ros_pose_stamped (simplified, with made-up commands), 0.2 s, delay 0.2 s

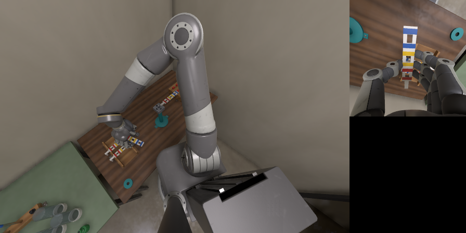R 333 301 176, -1 2 -100, -71 70 2, 22, tips 0 -23 175, 30 23 178, 0 22 178, -30 22 178. Base. Camera 3 132 868, 47 -18 -86, -36 -93 0
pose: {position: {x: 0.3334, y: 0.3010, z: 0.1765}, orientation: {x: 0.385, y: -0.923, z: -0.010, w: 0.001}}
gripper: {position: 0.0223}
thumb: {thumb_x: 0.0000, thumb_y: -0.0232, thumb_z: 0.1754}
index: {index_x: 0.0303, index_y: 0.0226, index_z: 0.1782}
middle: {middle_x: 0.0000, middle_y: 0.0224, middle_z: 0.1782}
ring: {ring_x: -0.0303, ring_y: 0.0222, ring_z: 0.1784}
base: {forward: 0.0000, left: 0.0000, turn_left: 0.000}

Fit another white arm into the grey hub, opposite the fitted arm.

pose: {position: {x: 0.3565, y: 0.2645, z: 0.2094}, orientation: {x: 0.107, y: -0.994, z: -0.011, w: 0.000}}
gripper: {position: 0.0078}
thumb: {thumb_x: 0.0000, thumb_y: -0.0047, thumb_z: 0.1683}
index: {index_x: 0.0303, index_y: 0.0131, index_z: 0.1753}
middle: {middle_x: 0.0000, middle_y: 0.0129, middle_z: 0.1753}
ring: {ring_x: -0.0303, ring_y: 0.0126, ring_z: 0.1754}
base: {forward: 0.0003, left: 0.0000, turn_left: 0.000}
